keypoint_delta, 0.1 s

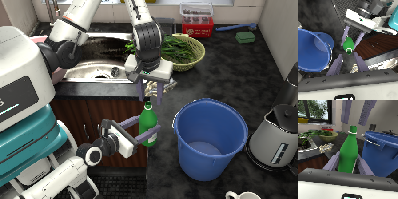R 0 748 587, 70 26 67, 69 0 -72, 64. L 3 623 589, 4 99 13, -96 0 28, 48. Camera 889, 0 73 68, 100 0 0

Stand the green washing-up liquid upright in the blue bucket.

R500499500505500495494500506 L524506532496502483496502483
